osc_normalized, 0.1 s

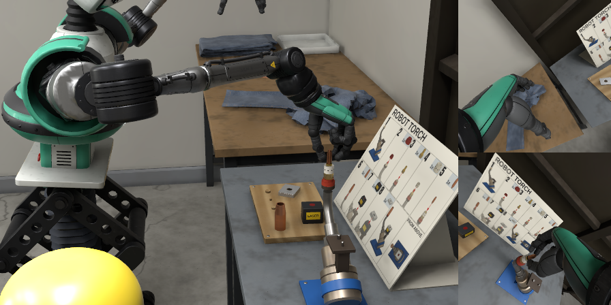R 537 -272 288, 0 -1 -100, 99 16 -1, 15, tips 15 32 124, 24 62 125, 6 62 126, -10 40 65, -22 40 59. L 433 400 464, 0 0 -100, -100 0 0, 96, tips 15 12 123, 21 -106 124, 4 -106 125, -13 -107 122, -28 -104 102. Base. Camera 242 -1446 777, 7 92 -38, 100 -9 -2

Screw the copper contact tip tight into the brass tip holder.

[0.000, 0.000, 0.000, 0.001, 0.003, 0.272, 0.68, 0.000, 0.000, 0.000, 0.000, 0.000, 0.000, 0.000, 0.000, 0.000, 0.000, 0.000, 0.000, 0.000, 0.000, 0.000, 0.000, 0.000, 0.000, 0.000, 0.000, 0.000, -1.00, 0.000, 0.000, 0.000, 0.000, 0.000, 0.000, 0.000, 0.000, 0.000, 0.000, 0.000, 0.000, 0.000, 0.000, 0.000, 0.000, 0.000, 0.000]
